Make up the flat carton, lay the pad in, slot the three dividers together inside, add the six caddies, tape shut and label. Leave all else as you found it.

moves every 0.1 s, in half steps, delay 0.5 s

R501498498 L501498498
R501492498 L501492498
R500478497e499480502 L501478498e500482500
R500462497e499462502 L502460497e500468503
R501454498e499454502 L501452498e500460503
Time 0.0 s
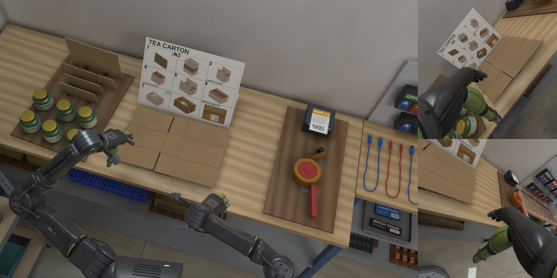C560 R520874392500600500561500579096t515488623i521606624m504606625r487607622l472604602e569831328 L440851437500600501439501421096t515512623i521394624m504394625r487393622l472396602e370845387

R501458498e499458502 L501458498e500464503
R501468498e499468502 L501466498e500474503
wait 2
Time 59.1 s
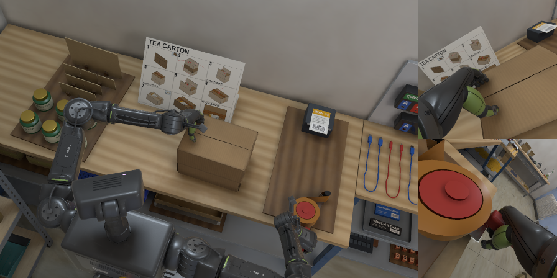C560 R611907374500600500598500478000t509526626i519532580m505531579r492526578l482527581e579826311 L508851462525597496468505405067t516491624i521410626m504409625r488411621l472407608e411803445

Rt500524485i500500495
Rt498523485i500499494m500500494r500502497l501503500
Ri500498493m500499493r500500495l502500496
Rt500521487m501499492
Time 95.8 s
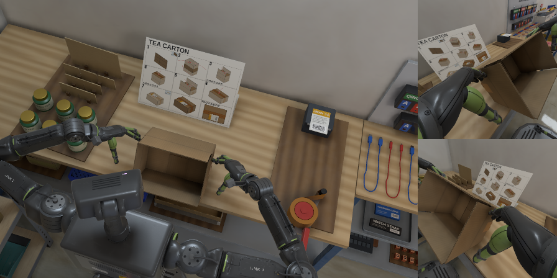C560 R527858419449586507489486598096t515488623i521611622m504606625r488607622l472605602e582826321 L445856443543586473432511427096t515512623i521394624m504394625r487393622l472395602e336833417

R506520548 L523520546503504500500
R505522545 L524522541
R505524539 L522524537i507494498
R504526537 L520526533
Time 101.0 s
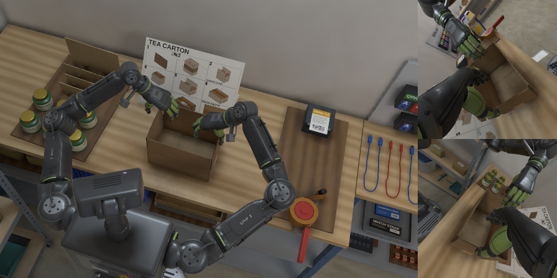C560 R516844450498600495405500532072t515503625i521589625m504591625r488593621l472593608e568809380 L476844475503599511405500531073t515497625i521410625m504408625r487407621l473407607e392824449

R478512434 L520516556t500504500i500498500m500501500
R476516433 L520516562m500501500
R478530437497500500500 L517528559500500500500l496500500
R481538447i502500500 L514534554
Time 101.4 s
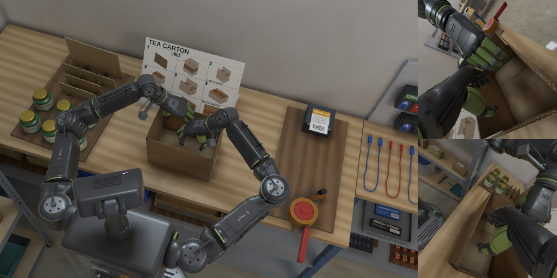C560 R504857449498600492406500533058t515512625i521584625m504587625r488585621l472587610e567814384 L489857477506598520405500531061t515491625i521415625m504413625r487415622l473413609e399829450

R485514460i504500500 L506516541
R490478474e501484493 L503484525
R494436488e495466496 L500440513l501500500
R501410498i504499501e493464499 L492410501r497500501
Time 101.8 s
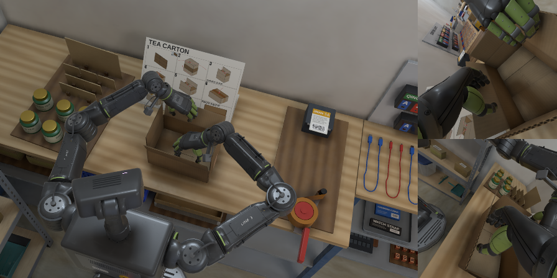C560 R500860438497600493406500534059t515510625i518584625m504585625r488585621l472586610e571814377 L494862488507598520405500531056t515487624i521417625m504416625r488415622l477413609e408830449

R528422519501498498500e494476501 L468414480496498502500
R558450540504498498500i500499500e498492499 L441440459490498503500r499500500
R578476553505500497500e500502500 L420466447486500505500r501500500
R584490558505500497500i498500500 L410484440483500505500
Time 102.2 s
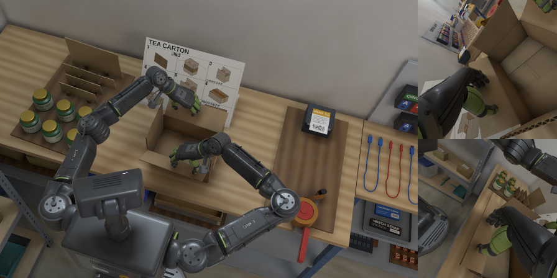C560 R498862430496600492406499535060t515510625i520585625m504585625r488585621l472586610e574814373 L496865497507598519405500532059t515490625i521416625m504416625r489415621l472413609e418829448

R587496561507500498500 L408492436482500506500r501500500
R584498558507500498500 L411492438483500505500
R573498547505500497500 L424492445486500505500e427506493
R556502536505500497500 L438498456489500504500
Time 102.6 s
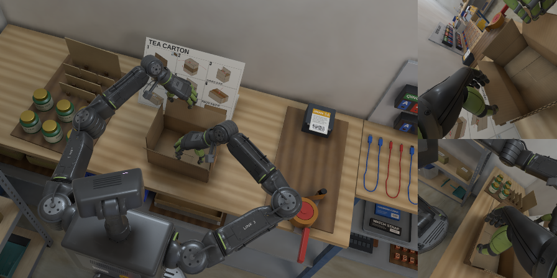C560 R504848434497600493406500534060t515510625i523584626m504585625r488585621l472586610e573809372 L490849493506598517405500531060t515490625i521416625m504416625r486415622l473413609e412822449

R531518519 L464516474492500504500
R511540506e502512501 L487538490
R506558499 L496558499
R511562493 L488564503
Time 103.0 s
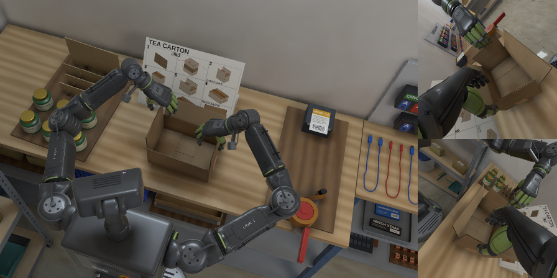C560 R521846446498600497406499534060t515510625i521584626m504585625r488585621l472586610e573811374 L474847482502600507405500531060t515490625i521416625m504416625r487415622l473413609e392826449

R530542485 L465544508
R550514478 L445516515
R560508476 L436508516
R560520476e513508474 L438518517
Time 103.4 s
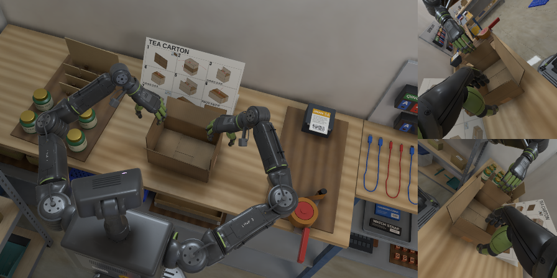C560 R531851452500600500406500534060t515510625i521584626m504585625r488585621l472586610e572814376 L463851474500600500405500531060t515490625i521416625m504416625r488415622l473413609e383829448

R556534478m500497500 L442534518500500500500i500503500
R548544481i500496500m500496500 L449546516i500504500m500504500
R534550486m500495500 L463550512i500505500m500505500
R521542489i500495500m500493500 L477542507m500507500e488512493
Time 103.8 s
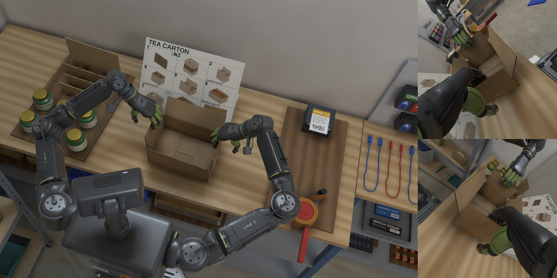C560 R537860450500600500406500534060t515510625i521585626m504585625r488585621l472586610e575818372 L457860476500600500405500531061t515490625i521415625m504415625r487415622l473413609e377834446

R507490495m500492500 L492490501i500503500e499488502
R497432500i500499500m500492500 L501432498i500501500m500508500e513468510
R498400499i500501500 L498400499i500499500e514452511
R507398495i500502500m500497499 L489396501m500504499
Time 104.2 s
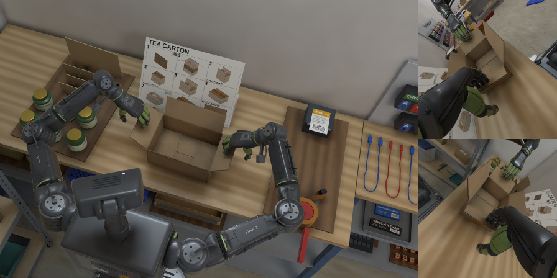C560 R548866446499600501406499533063t515510625i521587626m504589625r488585621l472586610e577821367 L445866480501600500405501531063t515490625i521413625m504411625r487415622l473413609e370838443

R508412493 L488412499m500501499
R504430498m500503500e490466513 L496430499i500499500m500497500
R500462500 L498462499m500496501
R498486499m500504501
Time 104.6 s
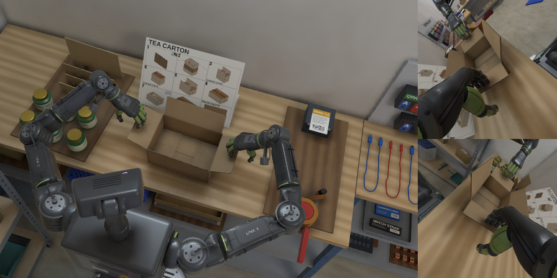C560 R551864445500600500406499534058t515510625i521582626m504583626r488585621l472586610e578821366 L443865481500600500405500531058t515490625i521418625m504416626r487415622l473413609e369836443

Rm500502500 Lm500498500
hold
hold
R498488499e499492504 L498488499e504492501
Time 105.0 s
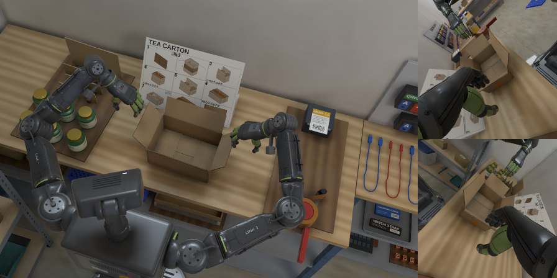C560 R552846445500600500406500534058t515510625i521584626m504581625r488585621l472586610e576814367 L442846481500600500405500531058t515490625i521416625m504419625r487415622l473413609e371827444

R498472499e499476504 L498472499e504476501
R498456499e498460503 L500456497e504458501
R498450496e496456505 L500450497e503456502
R498456496e498464506 L498456499e506462502
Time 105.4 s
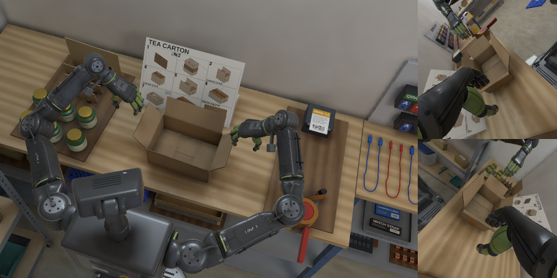C560 R552844445500600500406500534059t515510625i521584626m504584625r488585621l472586610e576813368 L442844481500600500405500531060t515490625i521416625m504416625r487415622l473413609e371826445

R498460499e499466504 L500462497e504466501
R498464499e499462504 L500466497e502464501
R498474499e500466503 L498474499e500468500
L497488498
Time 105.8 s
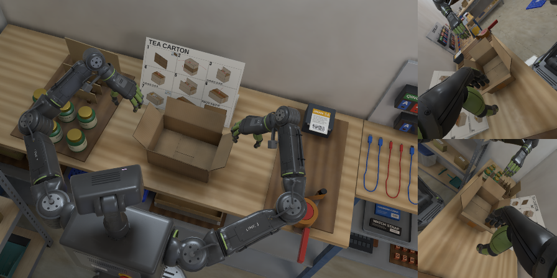C560 R552839445500600500406500534059t515510625i521584626m504584625r488585621l472586610e576808368 L442839481500600500405500531060t515490625i521416625m504416625r487415622l473413609e372821445

hold
hold
hold
hold
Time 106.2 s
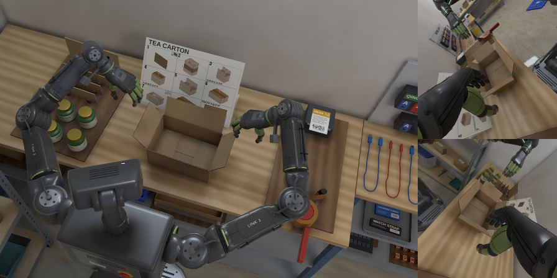C560 R552830445500600500406500534059t515510625i521584626m504584625r488585621l472586610e576799368 L442830481500600500405500531060t515490625i521416625m504416625r487415622l473413609e372813445

Lt500501500i500499500
Lt500504500i500495501m500498500r500504499
Lt500511501i501491501m501491501r500520492l501513501
Lt500518500i502483500m502484501r502541471l504536491
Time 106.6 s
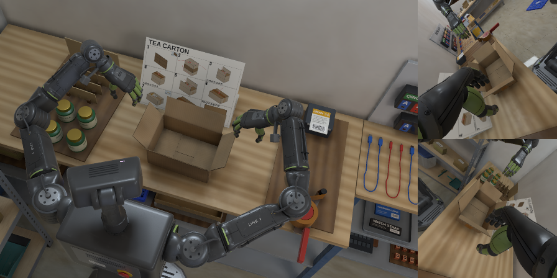C560 R552829445500600500406500534059t515510625i521584626m504584625r488585621l472586610e576798367 L442829481500600500405500531060t515490625i521416625m504416625r487415622l473413609e371811445

Lt500517498i502484498m502481500r502539454l506547468
Lt500511498r502523454l504534453
Li501496499m501493499r501506472l502512461
Ll501501483
Lr500500497l500498495
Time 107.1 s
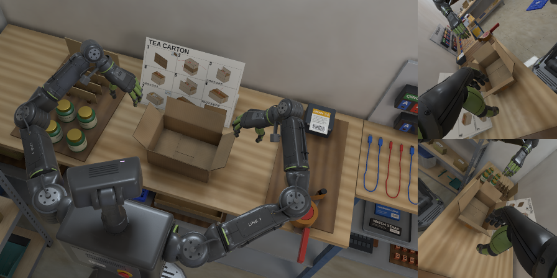C560 R552829445500600500406500534059t515510625i521584626m504584625r488585621l472586610e576797367 L442829481500600500405500531073t515498625i522409626m504410626r487428618l474420610e371811445

Rt500508500i500491500m500490500r500490500l500491500 L489496501500496500500t500487501i500508500m500509500l500499497
R498500496t500511500i500489500m500488500r500488500l500489500 L464494510500484500500t500484502i500512501m500512500l500499497
R496504492t500511500i500488500m500488500r500488500l500490499 L437490519500468500500t500485501i500512500m500511500
R495506486t500509500i500494500m500495500r500495500l500497499 L413486526500458500500t500489500i500510500m500512500
